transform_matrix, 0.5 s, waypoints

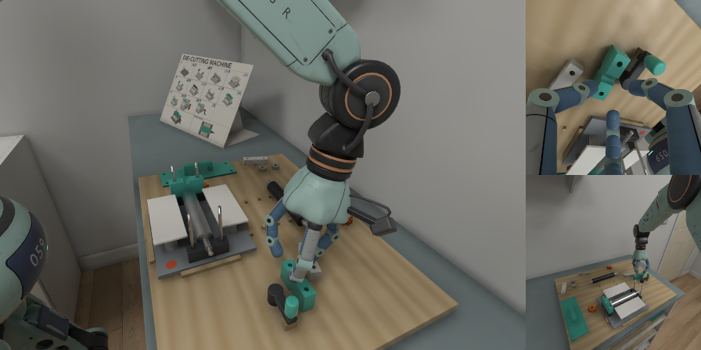R 484 -254 924, -23 0 -97, -97 1 23, 41, tips 0 -29 147, 25 14 147, -25 14 147. Base. Camera 308 -504 1237, 37 79 -49, 91 -41 3
matrix: -0.006 -0.973 -0.231 0.484 -1.000 0.006 0.000 -0.254 0.001 0.231 -0.973 0.924; gripper: 0.041; thumb: 0.000 -0.029 0.147; index: 0.025 0.014 0.147; middle: -0.025 0.014 0.147
base: 0.000 0.000 0.000

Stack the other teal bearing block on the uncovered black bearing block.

matrix: -0.004 -0.975 -0.223 0.484 -1.000 0.005 -0.002 -0.253 0.003 0.223 -0.975 0.911; gripper: 0.033; thumb: 0.000 -0.025 0.146; index: 0.019 0.011 0.145; middle: -0.019 0.011 0.145
